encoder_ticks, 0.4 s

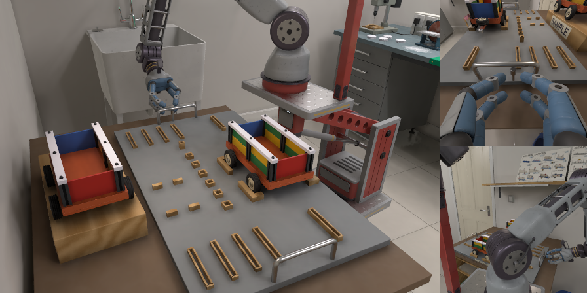R joints 45 51 112 48 71 -76, 672 -139 55, 14 86 -50, 99 -15 1, 22, tips 18 -19 146, 18 19 146, -18 19 147, -18 -19 147. Torso joints 416. Base. Camera 1171 926 546, -49 -73 -48, -83 55 1
2555,2633,3319,2598,2853,1181,22,18,-19,146,18,19,146,-18,19,147,-18,-19,147,416,0,0,2048

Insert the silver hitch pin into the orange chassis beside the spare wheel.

2536,2642,3332,2617,2833,1175,22,18,-20,147,18,19,146,-18,19,147,-18,-20,147,416,0,0,2048
